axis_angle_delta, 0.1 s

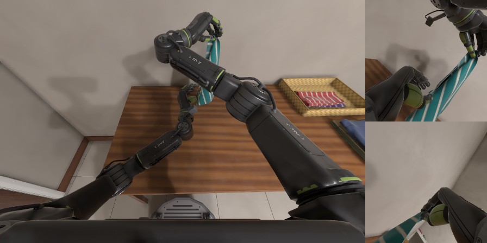R 669 -119 1163, 38 -80 -46, 50 -24 83, 0, tips 14 38 125, 20 48 125, 3 47 125, -13 47 122, -28 49 109. L 598 -63 962, 76 -65 -4, -64 -72 -27, 19, tips 15 -30 124, 21 -64 125, 4 -64 125, -12 -65 122, -28 -67 109. Base. Head 0 52. Camera 99 0 1355, 61 0 -79, 0 -100 0

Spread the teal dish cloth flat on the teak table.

right position: 0.0 0.0 0.0; thumb: 0.3 2.1 -0.9; index: 0.0 -1.1 -0.4; middle: 0.1 -0.4 -0.2; ring: 0.0 0.0 0.0; little: 0.0 0.0 0.0
left position: 1.2 -0.7 -0.1; rotation: 0.41 0.90 0.13 0.1; gripper: 1.9; thumb: 0.0 0.0 -0.1; index: 0.0 -0.1 0.0; middle: 0.0 0.0 0.0; ring: 0.0 0.0 0.0; little: 0.0 0.0 0.0
base: 0.0 0.0 0.0
head: 0.1 -0.1
